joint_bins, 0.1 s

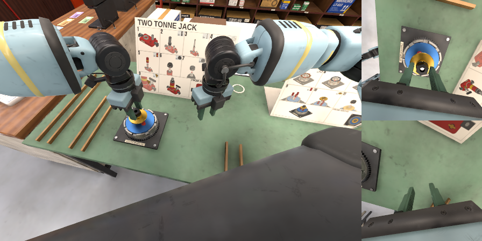R joints 126 47 -99 120 -89 84 -113, 442 -192 100, -1 1 -100, 10 -100 -1, 38. L joints 133 17 -107 91 101 -77 130, 522 45 108, 1 0 -100, 85 -52 0, 38. Torso joints 342. Base. Camera 203 -21 480, 53 -17 -83, -30 -95 0

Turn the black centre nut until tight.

128 128 128 128 128 128 128 89 128 128 128 129 128 128 129 36 128 128 128 128
